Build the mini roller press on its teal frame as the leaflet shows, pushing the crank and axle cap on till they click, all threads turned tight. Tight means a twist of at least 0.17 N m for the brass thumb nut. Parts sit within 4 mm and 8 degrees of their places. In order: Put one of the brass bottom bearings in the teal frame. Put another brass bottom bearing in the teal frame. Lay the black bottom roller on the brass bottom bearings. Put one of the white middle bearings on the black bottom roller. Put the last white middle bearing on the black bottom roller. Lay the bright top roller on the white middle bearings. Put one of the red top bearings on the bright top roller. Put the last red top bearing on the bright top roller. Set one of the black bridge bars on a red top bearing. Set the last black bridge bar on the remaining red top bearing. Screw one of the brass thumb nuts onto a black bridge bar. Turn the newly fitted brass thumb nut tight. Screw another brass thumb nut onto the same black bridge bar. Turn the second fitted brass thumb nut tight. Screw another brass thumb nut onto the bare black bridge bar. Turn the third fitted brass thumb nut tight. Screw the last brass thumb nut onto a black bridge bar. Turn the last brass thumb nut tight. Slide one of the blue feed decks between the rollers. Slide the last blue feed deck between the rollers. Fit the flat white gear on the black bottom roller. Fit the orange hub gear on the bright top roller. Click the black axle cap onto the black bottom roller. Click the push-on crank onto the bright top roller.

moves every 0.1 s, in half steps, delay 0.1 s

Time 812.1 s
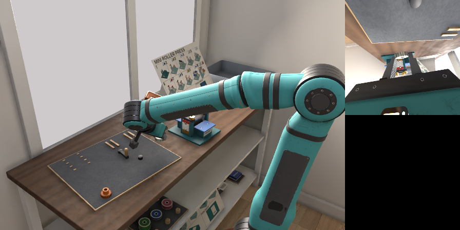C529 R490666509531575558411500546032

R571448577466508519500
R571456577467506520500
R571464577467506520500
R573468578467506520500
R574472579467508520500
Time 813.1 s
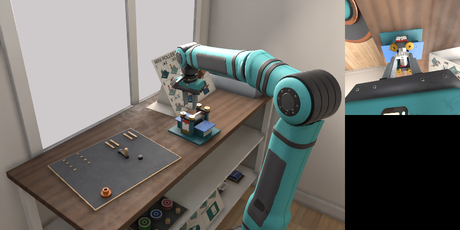C529 R521652543505600508417500556032

R586494595464508525500
R586500595463508527500
R585510592463506527500
R582518590463506527500
R578534585463508527500
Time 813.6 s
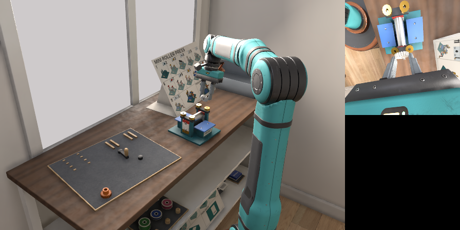C529 R538652564485597481420499560032

R570552578463508527500
R548576552465508528500
R523594525468506527500
R493594491474506524500
R476586470480504518500
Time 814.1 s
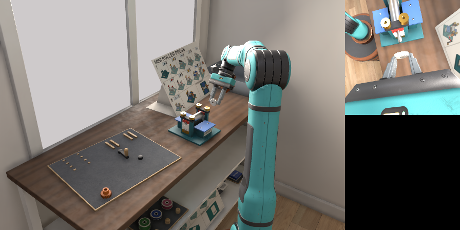C529 R549667576465583458424500564032

R470566464
R475546467495502504500
R484524479
hold
hold
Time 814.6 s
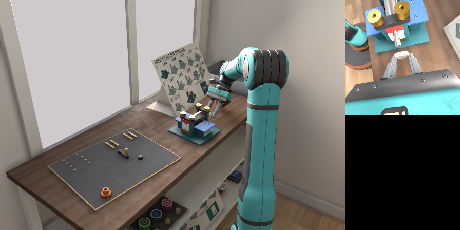C529 R544679571459578453425500566032

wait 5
R500496496
hold
hold
R501498498
hold
R497498494
R490498482500498500500
